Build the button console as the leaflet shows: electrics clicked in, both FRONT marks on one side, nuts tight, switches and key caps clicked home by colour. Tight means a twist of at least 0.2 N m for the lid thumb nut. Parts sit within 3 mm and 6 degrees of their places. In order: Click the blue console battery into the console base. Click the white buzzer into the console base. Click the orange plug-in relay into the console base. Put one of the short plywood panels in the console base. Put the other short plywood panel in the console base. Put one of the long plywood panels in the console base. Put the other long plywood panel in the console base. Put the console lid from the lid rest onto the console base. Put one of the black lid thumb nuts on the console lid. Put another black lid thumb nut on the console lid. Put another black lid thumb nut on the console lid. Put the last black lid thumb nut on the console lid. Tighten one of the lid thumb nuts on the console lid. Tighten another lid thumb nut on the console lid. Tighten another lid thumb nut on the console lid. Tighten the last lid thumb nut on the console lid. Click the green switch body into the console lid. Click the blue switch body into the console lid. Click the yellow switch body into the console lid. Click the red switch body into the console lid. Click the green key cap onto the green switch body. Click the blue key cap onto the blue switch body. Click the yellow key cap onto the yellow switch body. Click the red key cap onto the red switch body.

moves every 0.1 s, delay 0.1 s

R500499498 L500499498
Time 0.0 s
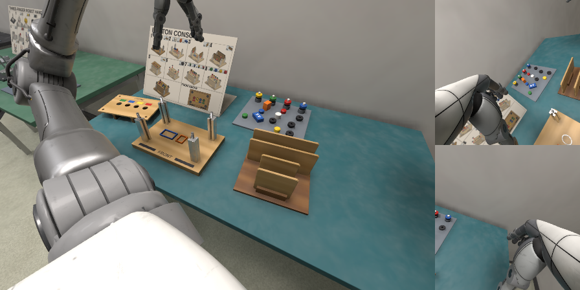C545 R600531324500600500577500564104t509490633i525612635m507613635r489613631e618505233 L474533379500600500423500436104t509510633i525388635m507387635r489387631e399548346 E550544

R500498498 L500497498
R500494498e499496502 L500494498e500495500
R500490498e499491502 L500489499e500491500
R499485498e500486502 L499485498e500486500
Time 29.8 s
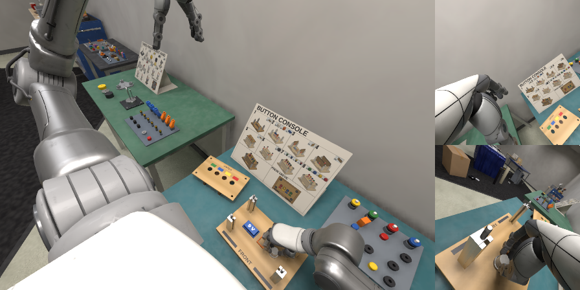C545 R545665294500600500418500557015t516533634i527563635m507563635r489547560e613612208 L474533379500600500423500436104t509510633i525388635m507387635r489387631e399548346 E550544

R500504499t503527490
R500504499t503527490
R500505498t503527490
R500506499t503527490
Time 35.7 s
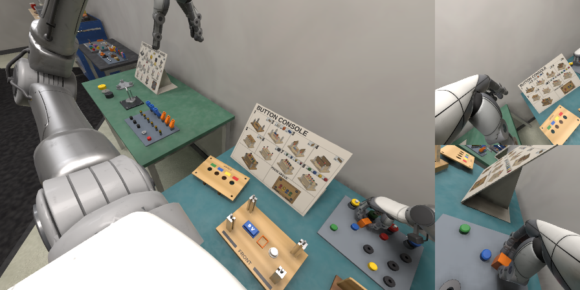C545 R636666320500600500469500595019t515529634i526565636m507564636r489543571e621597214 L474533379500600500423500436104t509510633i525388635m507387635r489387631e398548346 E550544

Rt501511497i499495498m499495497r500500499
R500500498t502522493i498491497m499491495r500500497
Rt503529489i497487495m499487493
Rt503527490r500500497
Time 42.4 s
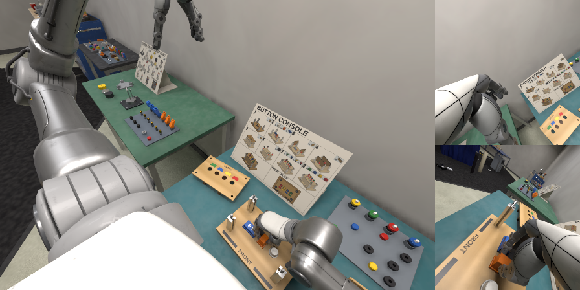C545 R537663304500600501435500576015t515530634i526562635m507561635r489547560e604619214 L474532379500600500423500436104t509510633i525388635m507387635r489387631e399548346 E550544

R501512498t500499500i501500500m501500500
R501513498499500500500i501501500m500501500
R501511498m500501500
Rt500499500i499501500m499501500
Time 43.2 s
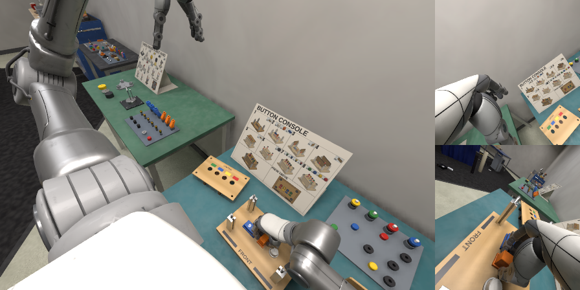C545 R537666304500600500435500576026t514525634i526570635m507565634r489546562e604620213 L474532379500600500423500436104t509510633i525388635m507387635r489387631e399548347 E550544

R500501499t500502500i499503500m500514502r500499506
Rt500503500m500514502r500499505
R499500500m500514503r500498504
R499497500m500515504r500499503
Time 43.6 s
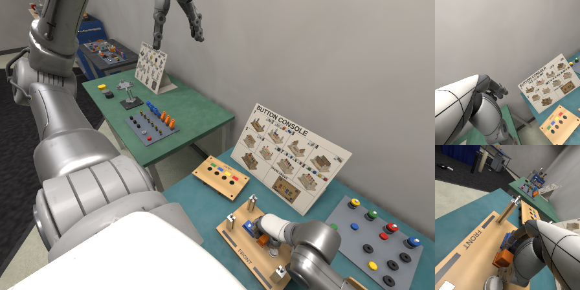C544 R538666304500600500435500576027t515527634i525572635m507568632r489544569e603620213 L474532379500600500423500436104t509510633i525388635m507387635r489387631e399548347 E550544

R498494500t500501500m500515505
R498491500t500501500
R499490500
R499492499m501507502
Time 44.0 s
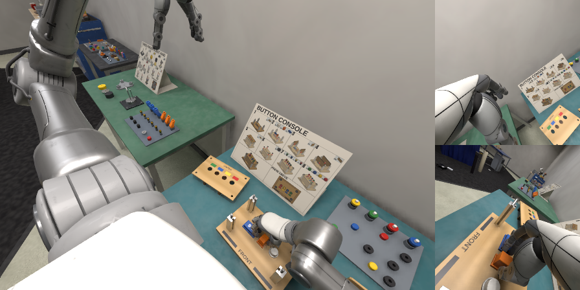C545 R537663304500600500435500576032t515528634i525573635m506581637r489544571e604618213 L474532379500600500423500436104t509510633i525388635m507387635r489387631e399548346 E550544

Rm501501501
Rm500492499
Rm500490498
R500498499
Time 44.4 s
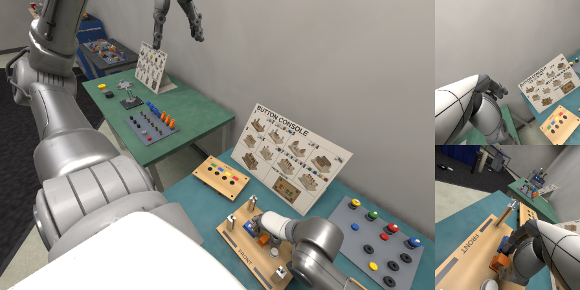C545 R537662304500600500435500576030t515528634i525573635m507576636r489544571e605618214 L474532379500600500423500436104t509510633i525388635m507387635r489387631e399548346 E550544

R500490499m500496499
R500479499
R500465499
R500453499
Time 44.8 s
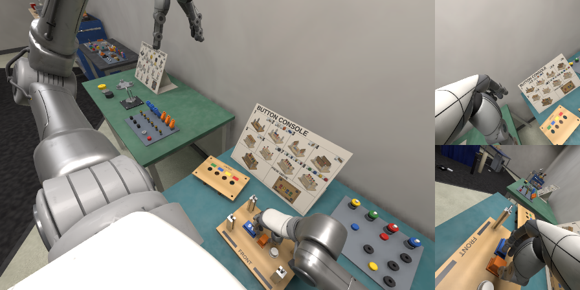C545 R537657304500600500435500576028t515529634i525573635m507573635r489544571e606617215 L474532379500600500423500436104t509510633i525388635m507387635r489387631e399548346 E550544

R500445499
R500444498
R499455498
R499469499
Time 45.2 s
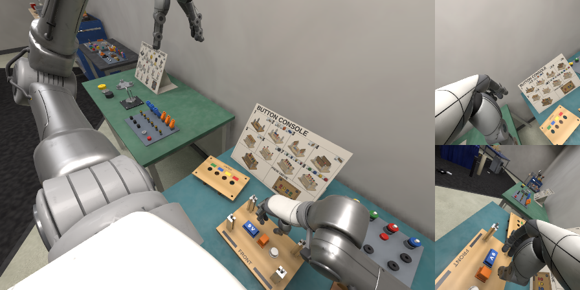C545 R537633303500600500435500576028t515529634i525573635m507573635r489544571e612605222 L474532379500600500423500436104t509510633i525388635m507387635r489387631e399548346 E550544

R500484499
R500494499
hold
hold
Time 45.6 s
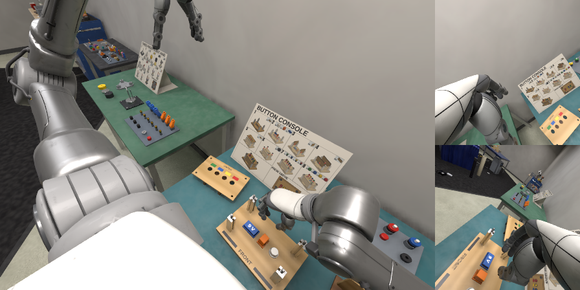C545 R537629304500600500435500576028t515529634i525573635m507573635r489544571e613603224 L474532379500600500423500436104t509510633i525388635m507387635r489387631e399548346 E550544

hold
B498503500
B494509500
B488517500
B483524500
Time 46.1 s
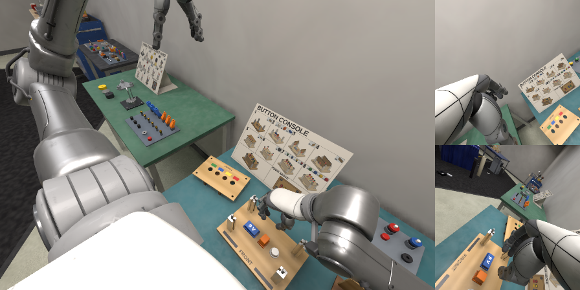C545 R537629304500600500435500576028t515529634i525573635m507573635r489544571e612603225 L474532379500600500423500436104t509510633i525388635m507387635r489387631e397548347 E550544

B478532501
B473538501
B469544500
B465549500
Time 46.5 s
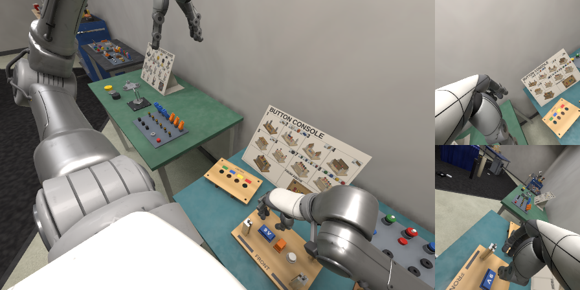C545 R537629304500600500435500576028t515529634i525573635m507573635r489544571e609603225 L473532379500600500423500436104t509510633i525388635m507387635r489387631e395548347 E550544

R500499498 B463553501
B461556501
B459558501
B458559501
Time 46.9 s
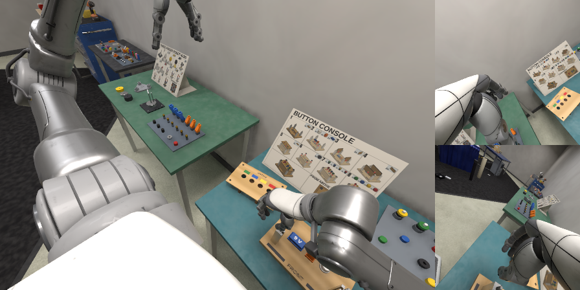C545 R537629304500600500435500576028t515529634i525573635m507573635r489544571e613603225 L474532379500600500423500436104t509510633i525388635m507387635r489387631e398548346 E550544

B458559501
B460558500
B461555500
B464551501
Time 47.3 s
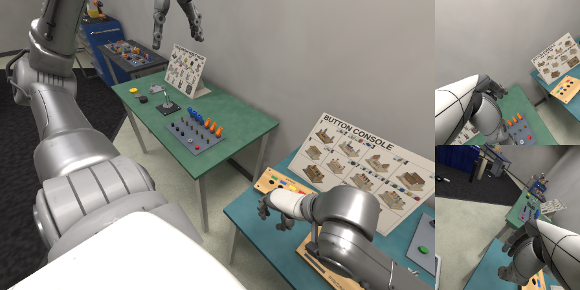C545 R538629304500600500435500576028t515529634i525573635m507573635r489544571e613603224 L474532379500600500423500436104t509510633i525388635m507387635r489387631e399548346 E550544

B467547501
B470543501
B474537500
B479530500
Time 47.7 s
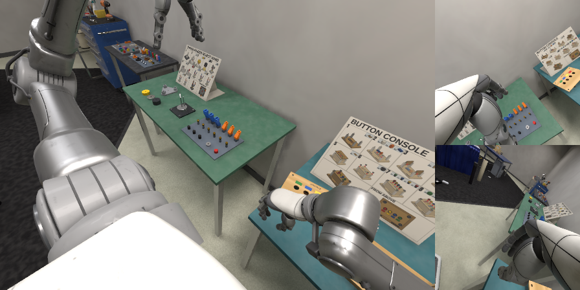C545 R538629303500600500435500576028t515529634i525573635m507573635r489544571e612603224 L474532379500600500423500436104t509510633i525388635m507387635r489387631e398547347 E550544

B484522500
B490514501
B495507500
hold
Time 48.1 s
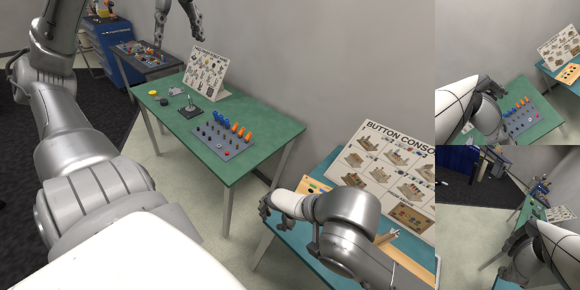C545 R538629303500600500435500576028t515529634i525573635m507573635r489544571e614603223 L475532378500600500423500436104t509510633i525388635m507387635r489387631e400547346 E550544

hold
hold
hold
hold
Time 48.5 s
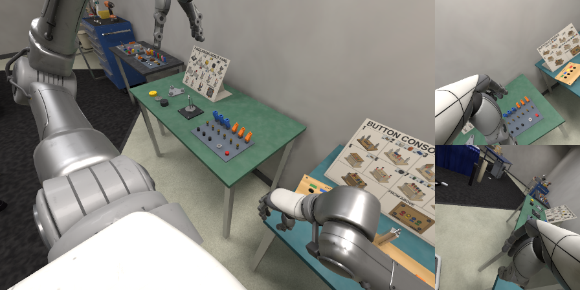C545 R537629304500600500435500576028t515529634i525573635m507573635r489544571e613603224 L474532379500600500423500436104t509510633i525388635m507387635r489387631e398548346 E550544

E490500
E468501
E438502
E407503
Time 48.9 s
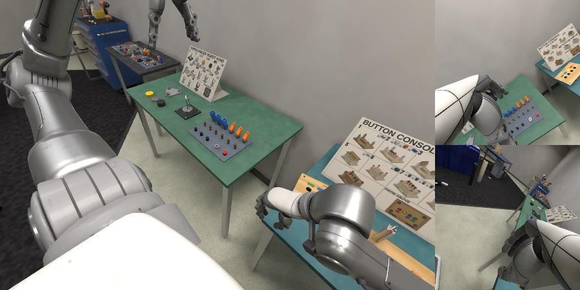C545 R535629305500600500432500573028t515529634i525573635m507573635r489544571e613603229 L468532378500600500426500433104t509510633i525388635m507387635r489387631e395548342 E548544

E379504
E356504
E342505
E336505
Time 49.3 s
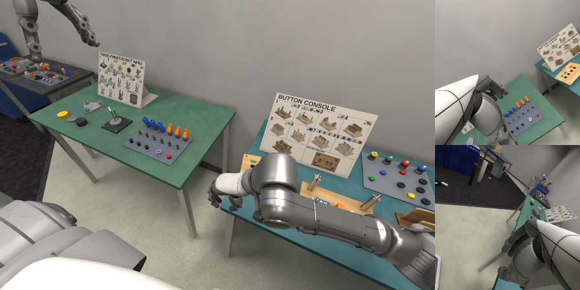C545 R497629313500600500407500536028t515529634i525573635m507573635r489544571e601603279 L406532350500600500462500407104t509510633i525388635m507387635r489387631e355547286 E522545

E340505
E352505
E373504
E400503
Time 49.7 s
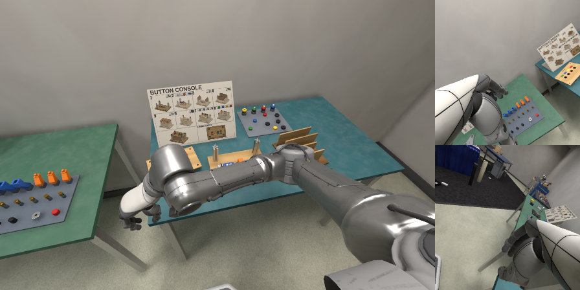C547 R438628290500600500407500463028t515529634i525573635m507573635r489544571e538602336 L347532254500600500536500407104t509510633i525388635m507387635r489387631e353547173 E479547

E433502
hold
hold
hold
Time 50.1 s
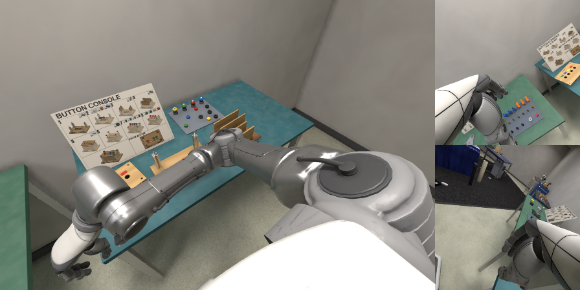C547 R424628271500600500421500438028t515529634i525573635m507573635r489544571e507602343 L345531211500600500560500420104t509510633i525388635m507387635r489387631e374547135 E463547

hold
hold
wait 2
R509500511500502500500t499496500i500504500m500504500
R518501523500504500500m500505500
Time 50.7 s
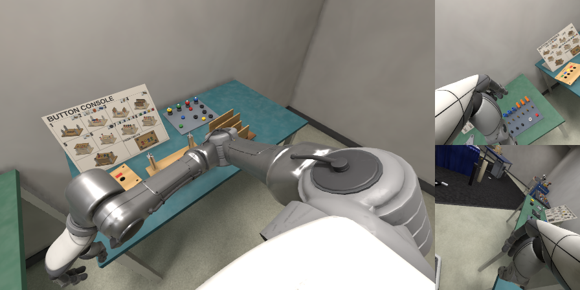C547 R423628270500600500422500437028t515529634i525573635m507573635r489544571e506602344 L346531209500600500561500421104t509510633i525388635m507387635r489387631e376547133 E462547

R527501535500506501500
R533502542500508501500
R537502548500510500500t500499500
R538503551500512500500
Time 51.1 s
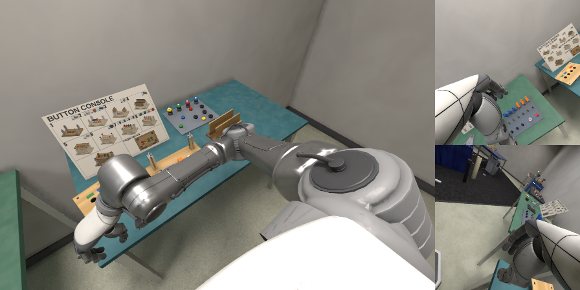C547 R434629285499600500416499445036t514525634i525577635m507577635r489544571e528601351 L346531209500600500561500421104t509510633i525388635m507387635r489387631e376547132 E462547

R538503552500514500500
R539503552500515500500
R539503552500515500500
R540503552500516500500
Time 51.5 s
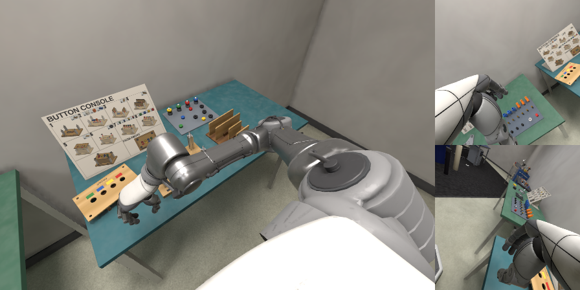C547 R448630305498600500408498461037t514524634i525577635m507577635r489544571e549598353 L346531208500600500561500421104t509510633i525388635m507387635r489387631e376547132 E462547

R539503553500517500500
R539503552500518500500
R539503552500518500500
R539503553501518500500
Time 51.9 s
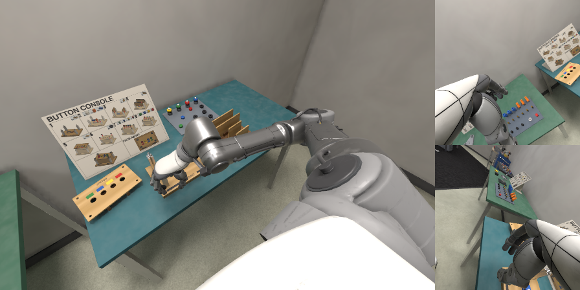C547 R464631327498600499401497485037t514524634i525577635m507577635r489544571e575589351 L345531208500600500561500421104t509510633i525388635m507387635r489387631e375547132 E462547

R539503553501519500500
R539503552501519501500
R540503552501519501500
R540503552501519500500
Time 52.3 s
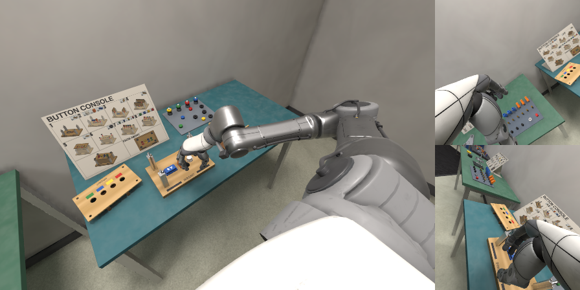C547 R482633352496600500401496515037t514524634i525577635m507577635r489544571e598576343 L345531208500600500561500421104t509510633i525388635m507387635r489387631e375547132 E462547

R539503552501518500500
R538503552501517500500
R539503552501517500500
R539503552501517500500
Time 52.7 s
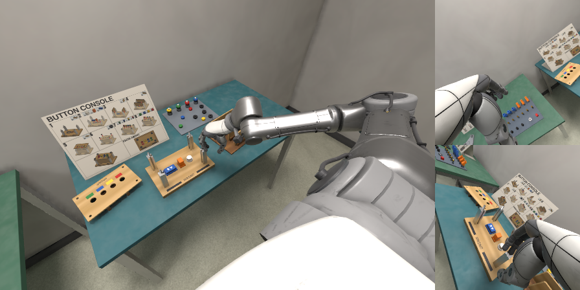C547 R496634371496600501407496537037t514524634i525577635m507577635r489544571e605569339 L345531209500600500561500421104t509510633i525388635m507387635r489387631e375547132 E462547

R539503552501516501500
R538503552501515501500
R539504552501514500500
R538505550501513500500
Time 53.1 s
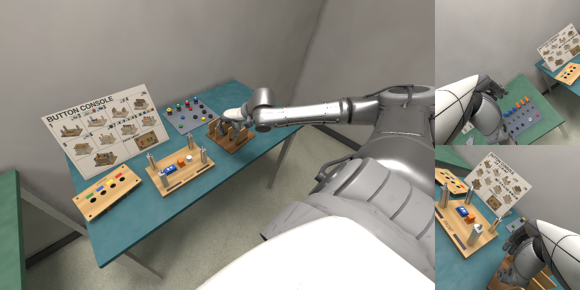C547 R512635393495600502418495557037t514524634i525577635m507577635r489544571e609563336 L345531209500600500561500421104t509510633i525388635m507387635r489387631e375547132 E462547

R534506546501511500500
R529507540501508499500
R522509529501506499500
R515509519501504500500
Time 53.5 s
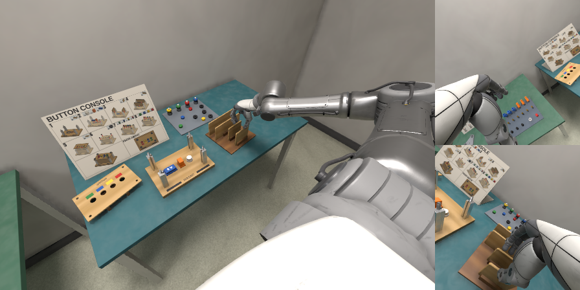C547 R526638413496600503428495569037t514524634i525577635m507577635r489544571e608562337 L345531209500600500561500421104t509510633i525388635m507387635r489387631e375547132 E462547

R507506509
R502502502
hold
hold
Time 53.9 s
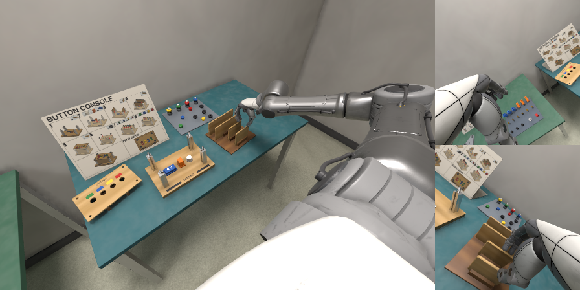C547 R530641418496600504431494572037t514524634i525577635m507577635r489544571e607564338 L345531208500600500561500421104t509510633i525388635m507387635r489387631e375547132 E462547

hold
hold
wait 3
R500504498t501504500i500497500m500496500
R500509498t501507500i500494500m500493500
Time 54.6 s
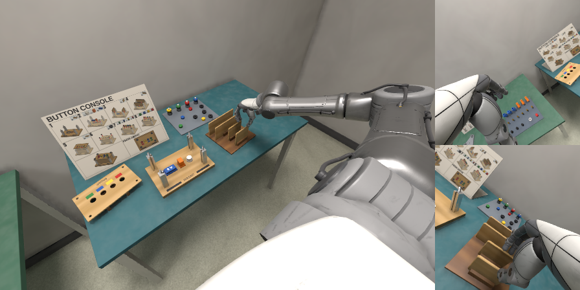C547 R530641418496600504431494572037t514524634i525577635m507577635r489544571e607564338 L345531208500600500561500421104t509510633i525388635m507387635r489387631e375547132 E462547

R500515499t502510500i500491500m500490500
R500518499t501504500m500495500
R500521499500501500500t501503500i500495500m500495500
R500521499t501503500i500496500m500496500
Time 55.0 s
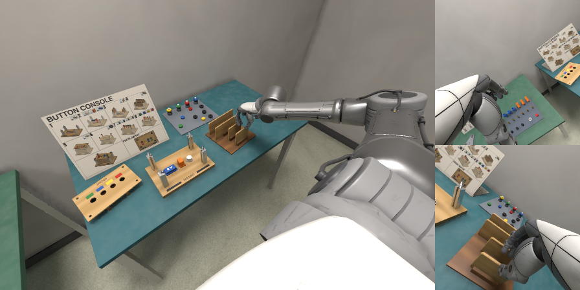C547 R530647418496600504431494572019t516533634i525568635m507568635r489544571e607569337 L345531208500600500561500421104t509510633i525388635m507387635r489387631e375547132 E462547

R500517499
R501511499t500503499m500498499
R501505499t500507498i500496499m500496498r500500498
Rt500499500i501500500m500499500r500500501
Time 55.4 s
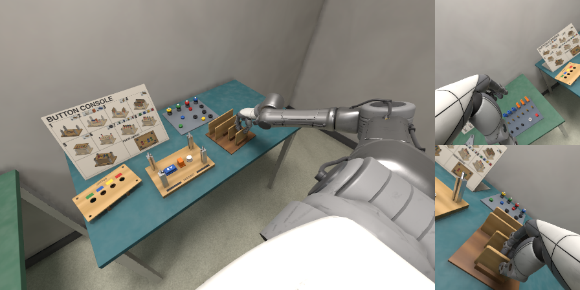C547 R530654418496600504431494572012t516536634i525564635m507564635r489544571e605575337 L345531208500600500561500421104t509510633i525388635m507387635r489387631e375547132 E462547

Rt500502500i500499500m500499500r500500499
Rt500506498i499497499m500498499r500500497
Rt500499501i500501501m500502501r500500501
Ri500502500r500500502
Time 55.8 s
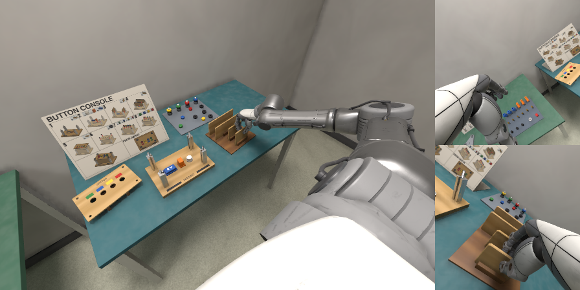C547 R530654418496600504431494572007t517539633i525562635m507562634r489544570e605575337 L345531208500600500561500421104t509510633i525388635m507387635r489387631e375547132 E462547

Rt499498502i499494498m499494497
Rt502513496i499494498m499494497
Ri498494498m499494497
Rt503514495i498494498m499495497
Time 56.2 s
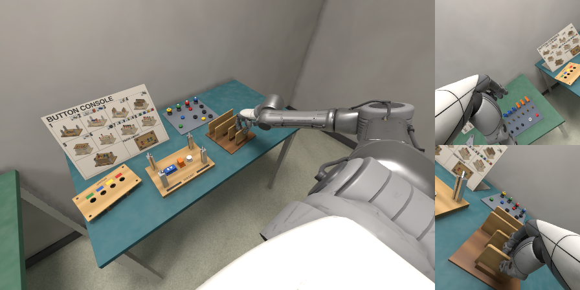C547 R530655418496600504431494572003t517541634i525559634m506559633r489544572e605575337 L345531208500600500561500421104t509510633i525388635m507387635r489387631e375547132 E462547

Rt503513495i498494498
Rt503513495
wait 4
R500489499
R500477499
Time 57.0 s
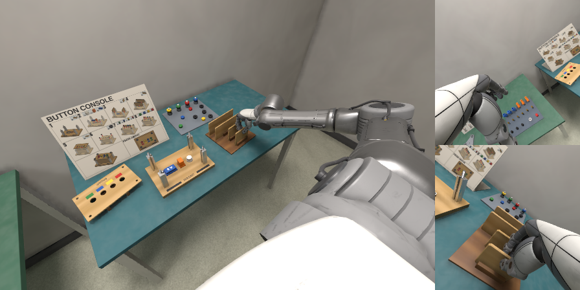C547 R530655418496600504431494572002t517542633i523559634m505559632r489544572e605575337 L345531208500600500561500421104t509510633i525388635m507387635r489387631e375547132 E462547

R500463499
R500453499500499500500
R498443498500497500500
R493439494500495500500
